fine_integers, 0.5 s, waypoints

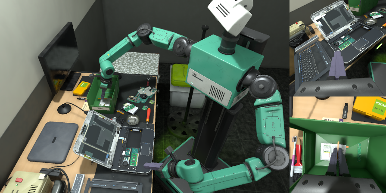R 373 -546 52, 17 -17 -97, -72 -70 0, 4. L 492 10 104, 28 -77 -58, -96 -22 -17, 0. Camera 821 357 963, -49 -55 -68, -75 66 1
37269,-54555,5239,27904,-11765,3442,441,49203,1024,10408,18494,-16089,11117,0

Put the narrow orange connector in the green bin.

37216,-54428,3181,27887,-11753,3464,527,49183,1033,10411,18484,-16077,11120,21
